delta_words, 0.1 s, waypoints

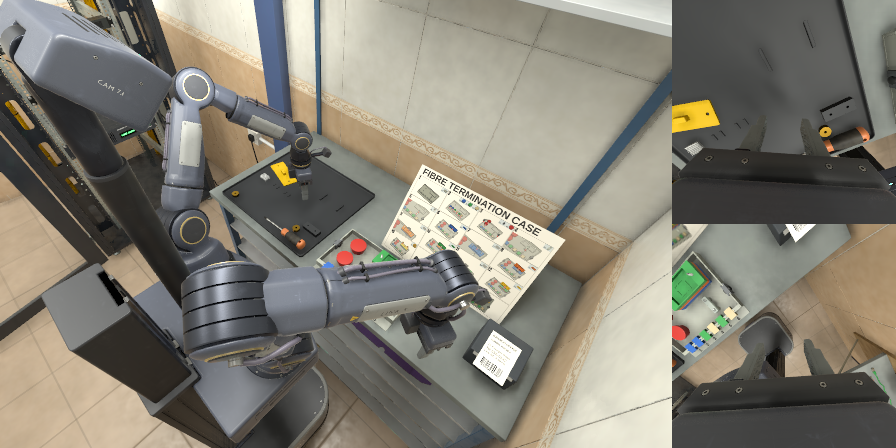R 176 649 262, 0 100 1, 27 1 -96, 56. L -96 809 848, 0 100 -1, 26 -1 -97, 48. Base. Camera 902, 2 76 65, 100 -2 0

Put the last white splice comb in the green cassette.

R right 0 L left 76 away 73 ccw 15 B500500500
